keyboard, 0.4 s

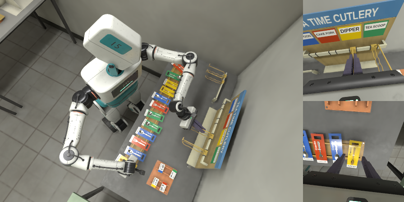R -93 1238 19, -12 99 8, -53 0 -85, 67. L 363 1031 210, 72 60 -36, -44 -1 -90, 4. Base. Camera 1311, 5 93 35, 100 -5 0

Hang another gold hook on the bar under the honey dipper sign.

R> a1 f7 s1 L> d1 f1 z22
